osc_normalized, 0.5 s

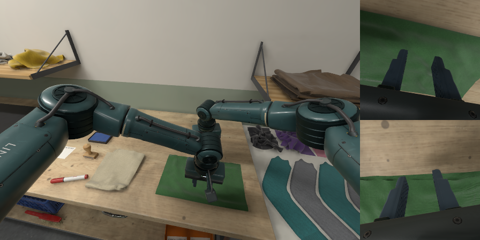R 599 -115 732, 15 -9 -99, 1 -100 9, 36. L 408 -75 739, 16 -2 -99, 20 98 1, 36. Base. Head 0 34. Camera 118 0 1203, 83 0 -56, 0 -100 0

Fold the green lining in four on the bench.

[-0.168, 0.058, 0.031, 0.127, 0.262, -0.269, 0.35, 0.000, 0.000, 0.000, 0.000, 0.000, 0.000, 0.35, 0.000, 0.000, 0.000, 0.000, 0.000]
